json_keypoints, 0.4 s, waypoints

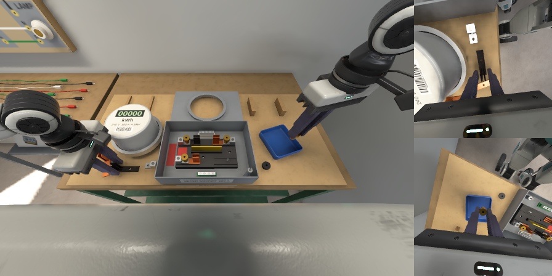R 373 -268 141, 1 0 -100, -27 96 0, 22. L 306 302 36, 0 0 -100, -100 -1 0, 28. Base. Head 0 57. Camera 140 0 474, 54 0 -84, 0 -100 0
{"right": {"points": [372.6, -267.9, 260.7, 378.9, -287.6, 140.7, 367.7, -247.5, 140.7]}, "left": {"points": [306.4, 301.5, 155.8, 282.4, 301.6, 35.8, 330.3, 302.1, 35.8]}, "base": [0.0, 0.0, 0.000], "head": [-0.001, 1.002]}

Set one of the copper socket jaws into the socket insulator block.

{"right": {"points": [372.5, -267.9, 260.9, 375.9, -277.3, 140.9, 370.5, -257.8, 140.9]}, "left": {"points": [308.6, 304.7, 195.5, 284.7, 306.4, 75.5, 332.5, 303.3, 75.6]}, "head": [-0.002, 1.000]}
